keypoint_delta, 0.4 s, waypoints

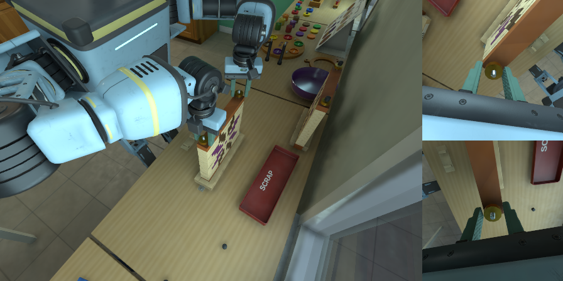R -29 450 331, 0 100 2, 88 1 -48, 36. L 90 450 528, -1 100 0, -100 -1 5, 36. Base. Camera 733, -2 81 58, 100 2 0

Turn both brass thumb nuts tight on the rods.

R500499500494501483506500516 L499499500501501482498501517 B500500500
